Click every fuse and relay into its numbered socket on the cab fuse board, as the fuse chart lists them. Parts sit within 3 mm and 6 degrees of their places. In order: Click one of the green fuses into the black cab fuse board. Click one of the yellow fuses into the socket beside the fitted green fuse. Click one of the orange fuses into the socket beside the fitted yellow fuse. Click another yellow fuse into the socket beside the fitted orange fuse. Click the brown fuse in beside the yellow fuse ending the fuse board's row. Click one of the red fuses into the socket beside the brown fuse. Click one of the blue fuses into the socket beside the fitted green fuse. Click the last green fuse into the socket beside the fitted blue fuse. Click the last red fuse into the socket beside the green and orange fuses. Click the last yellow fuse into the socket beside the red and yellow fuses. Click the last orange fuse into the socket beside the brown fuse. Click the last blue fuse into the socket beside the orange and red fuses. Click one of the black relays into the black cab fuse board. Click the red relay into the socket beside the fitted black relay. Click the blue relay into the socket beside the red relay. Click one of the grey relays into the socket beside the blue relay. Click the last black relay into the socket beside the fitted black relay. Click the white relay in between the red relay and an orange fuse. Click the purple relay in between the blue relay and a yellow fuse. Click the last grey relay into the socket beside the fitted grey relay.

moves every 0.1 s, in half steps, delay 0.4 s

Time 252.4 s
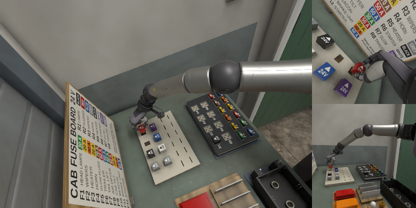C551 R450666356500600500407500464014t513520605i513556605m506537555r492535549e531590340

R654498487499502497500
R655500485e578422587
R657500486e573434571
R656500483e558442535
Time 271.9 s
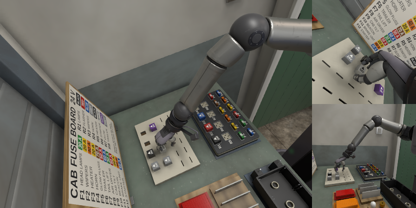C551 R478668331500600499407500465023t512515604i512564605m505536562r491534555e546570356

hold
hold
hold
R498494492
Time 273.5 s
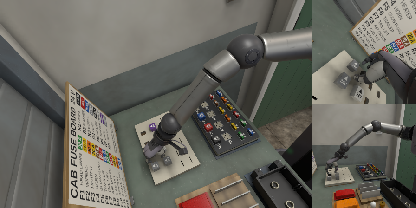C551 R467667317500600500407500464023t512515604i512564605m505536562r491534555e544580352

R501498498
hold
hold
R503508499
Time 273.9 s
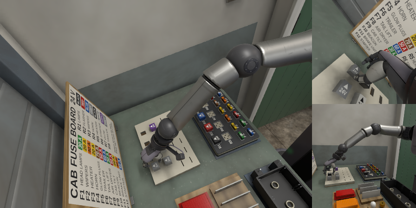C551 R464669314500600500407500464023t512515604i512564605m505536562r491534555e544586350

R503520499
R503528499
R503530499t500504500i500496500
R501524498502500501500t500505500i500495500
R503518499i500495500
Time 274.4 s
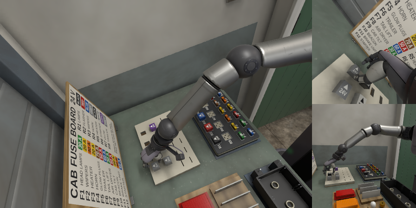C551 R464669314500600500407500465023t512515604i512564605m505536562r491534555e544587350

Rt500504500i500495500
R503504499t500504500i500495500
Ri500497500
Ri500496499
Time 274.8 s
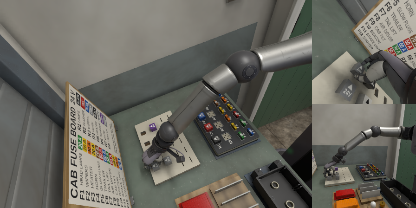C551 R464674314500600500407500464018t513518604i512561605m505536562r491534555e544591349

Rt500506499i501492498m500500498r500500498
Rm500500497
Rt500508498i501492498r500500498
Rt501508498m500500497r500500498
Rr500500498
Rm500500497r500500498
hold
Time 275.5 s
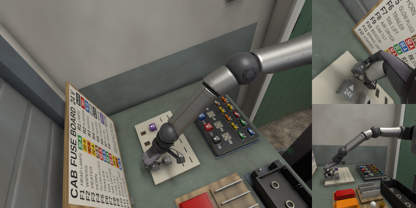C551 R464675314500600500407500464014t512520605i512557605m505536560r491534553e544592348

Rm500500498r500500498
hold
R503492499
R503484499m500501499r500501498
R503474499
R503464499
R507448504
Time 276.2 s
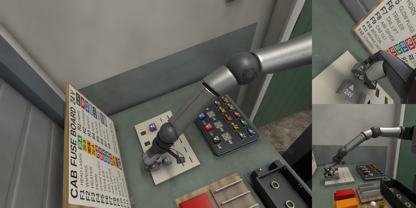C551 R464675314500600500407500464013t513521604i512557605m506536556r491534550e544592348

R513436514
R527436535
R544446557
R562464583
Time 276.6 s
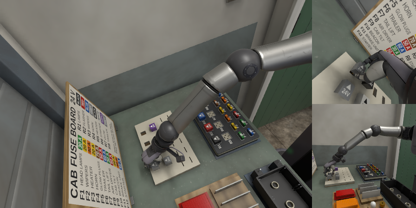C551 R464671314500600500407500465014t513521604i512557605m506537555r491535548e544589349

R576478599
R586490611499502497500
R588496615
R590498616501504498500
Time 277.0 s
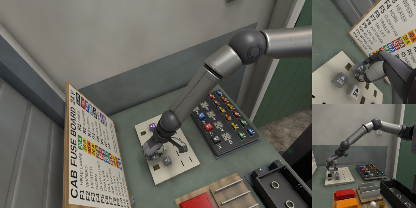C551 R467663318499600500407500464014t513521604i512557605m506537555r491535548e545577352

R590498616
R590498616
R590498616500502500500
R589498618e541468581
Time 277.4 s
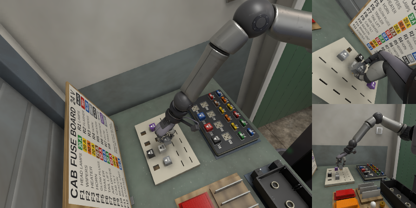C551 R481661337500600500406500465014t513521604i512557605m506537555r491535548e549563361

R589498618500502500500e545472585
R588500612e547480586
R584504606501502498500
R572516590
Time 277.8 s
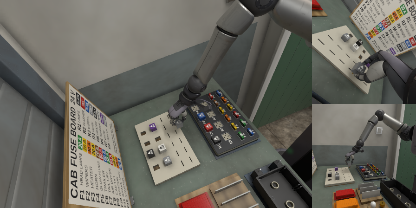C551 R494661356499600501406500466014t513521604i512557605m506537555r491535548e554555372

R557528571499502497500
R537534545t499507499m500500499
R521532525
R510524510
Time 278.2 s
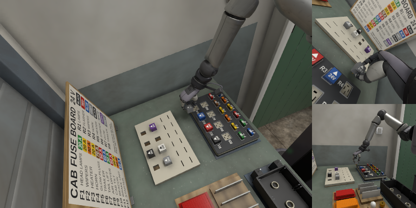C551 R508661374499600500405500467014t513521604i512557605m506537555r491535548e562551385

R505516503
hold
R501504498
Rt501508498
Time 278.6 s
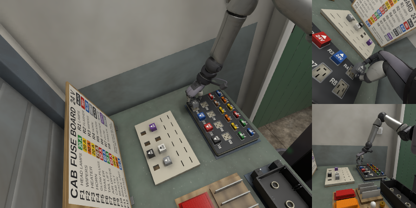C551 R513666382500600500405500468014t512520605i512557605m506537554r491535548e564554393

hold
R501498498
hold
hold
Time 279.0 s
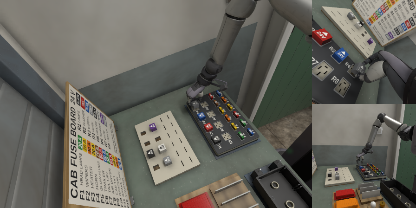C551 R514668382500600500405500468014t511520605i512557605m506537554r491535548e563555393

R501502498502502501500
R499506497502504501500
R499510497
R499510497500504500500
R501512498
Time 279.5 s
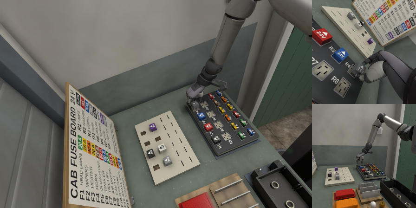C551 R514668382500600500405500468014t512521604i512557605m506537554r491535548e563555393

R501510498
R501508498t502507499
hold
R500504500
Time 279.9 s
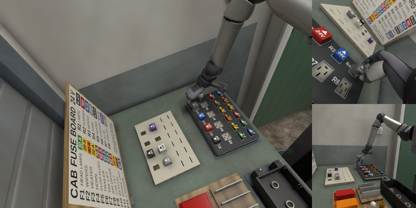C551 R513669382500600501405500470014t512521604i512557605m506537554r491535548e561556391

hold
hold
hold
Rt501512497i501491498m500500501
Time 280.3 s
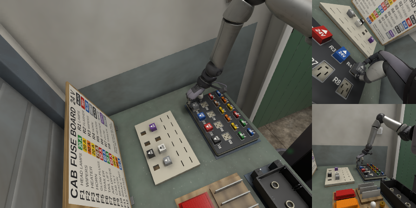C551 R513670382500600500404500470014t512520604i512556605m506537554r491535548e560557391

R501504498t502522493i503481494r500500501
R501510498t504532487i506471487
R500518500t504533486i506469486m500500499r500501500
R500524500r500501499
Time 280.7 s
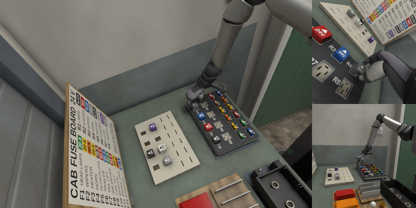C551 R513671382500600500404500470014t513520604i512556605m506537554r491535548e560557391

R502526501
R500526500r500500499
R500522500i506469485m500501499
R500508500
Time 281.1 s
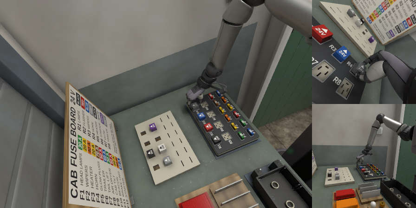C551 R513671382500600500404500470012t513522604i512556605m506537554r491536548e560558391

R500498500
R500494500
R501494498
R501494498
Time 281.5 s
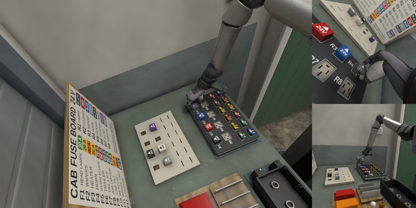C551 R514673382499600500405500470012t512522604i513556605m506538553r491536547e559560391

hold
hold
hold
R501498498t501517495i502483495
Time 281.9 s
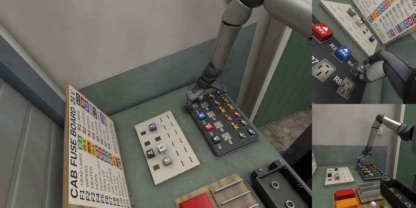C551 R514672382500600500404500470013t513522604i513556605m506538553r491536547e560559391

Rt500501500i500499500
R501488498t500499500i500501500
R499478497t500498500i500502500
R495470493t500497500i500503500
R488468484t500494500i500506500m500499502r500499502
R470474466500498500500m500500505r500499504
R453482448t500497500m500500505r500499504
R430490427m500500505r500499505
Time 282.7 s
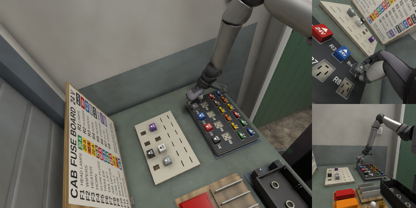C551 R513671382500600500404500470017t513519605i512558605m506538553r491536547e560558391

R414494411500496500500t500501500m500499504r500499504
R404496399m500499504r500499503
R400498395
R398498394499496502500
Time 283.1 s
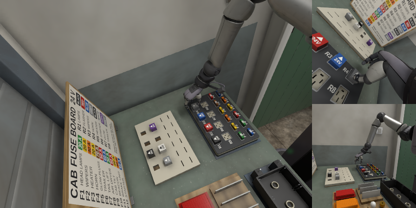C551 R510667378500600500405500470025t512513605i512563605m506538557r491535551e561555388

R396498393r500500501
R396498393499496502500
R396498393
R400498395
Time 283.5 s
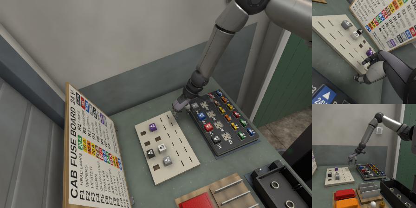C551 R495666364500600501405501468023t512514605i512564605m506537562r491534555e554559379

R402498398499496502500
R415500409
R429502426
R448506445
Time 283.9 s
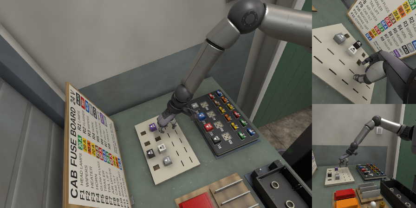C551 R478667347500600500406500466023t513514605i512564605m506537562r491534556e548568371

R467508464
R482508479
R494506490
hold
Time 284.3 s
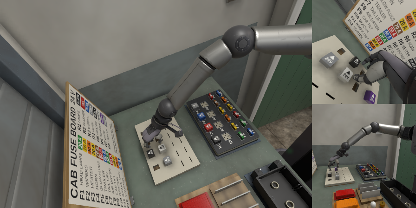C551 R465667333500600500406500465023t513514605i512564605m506537562r491534556e544583364

hold
hold
hold
hold
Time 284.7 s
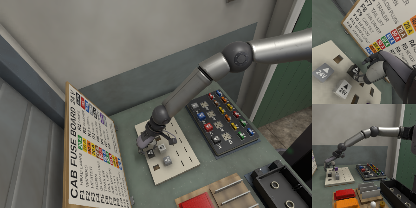C551 R459668328500600500406500465023t513514605i512564605m506537562r491534556e543591359

R502498501
hold
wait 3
R503508499
R504520500
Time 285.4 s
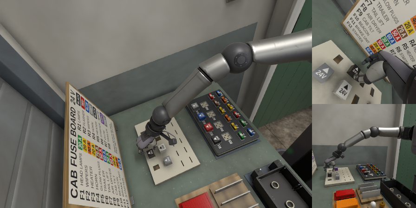C551 R459669328500600500406500465023t513514605i512564605m506537562r491534556e543591359

R503528499
R503530499t500505500i500496500
R501524498i500495500
R503518499t500505500i500495500
Rt500505500i500495500
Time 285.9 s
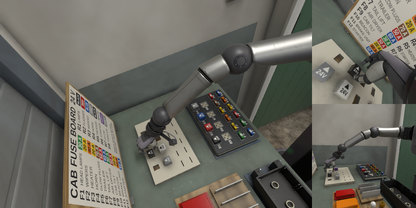C551 R459671328500600500406500465023t513514605i512564605m506537562r491534556e543592359

Rt500505500i500495500
Rt500501500i500499500
Rt500505499i501495499r500500499
Rt500507498i501493498m500500497r500500497
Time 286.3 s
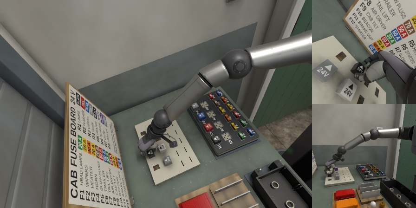C551 R459675328500600500406500465016t513519605i512559605m506537562r491534556e543596358

hold
Rt501508498i501492498
Rm500500497r500500498
Rr500500498
hold
Rm500500497r500500498
hold
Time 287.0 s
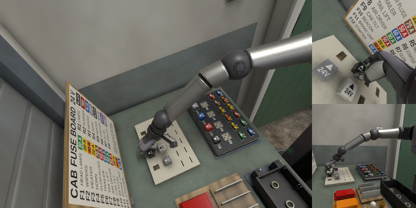C551 R459675328500600500406500465014t513521604i513557605m506537559r491534553e543597358

hold
R503492499r500501499
R503484499
R503474499
R503464499m500501500r500501499
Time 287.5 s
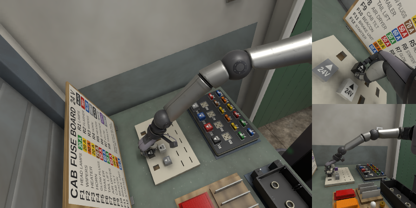C551 R459675328500600500406500465014t513521604i513557605m506537555r491534550e543597358

R509450500
R520438501
R544438503
R570446508
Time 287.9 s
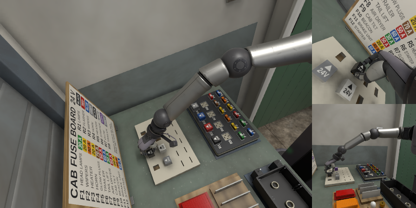C551 R459673328500600500407500465014t513521604i513557605m506537554r491535549e543595359

R602464513
R624480518
R639490524501502498500
R644496527
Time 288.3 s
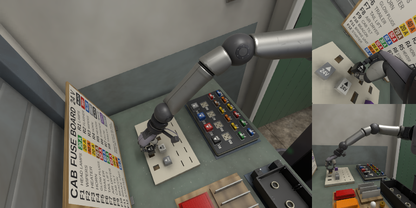C551 R462664328499600500407499464014t513521604i513557605m506538554r491535548e543585361

R646496528501504498500e554414420
R646498528501504498500
R647498526501504498500
R645498525
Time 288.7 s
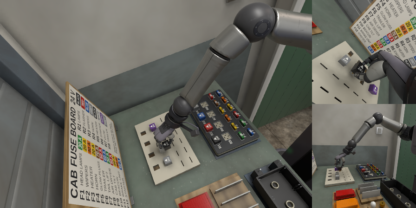C551 R481661330499600500407499464014t513521604i513557605m506538554r491535548e549564358

R646498523
R644498522501502498500
R643500522
R634506521
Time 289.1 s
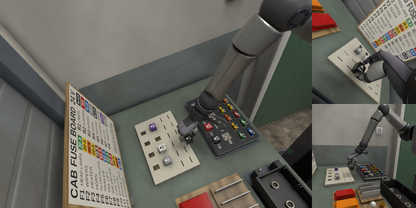C551 R503661335500600500406499466014t513521604i513557605m506538554r491535548e557552346

R615516518503502499500e512512456
R592526515e497528460
R561532510e486538467
R534532504
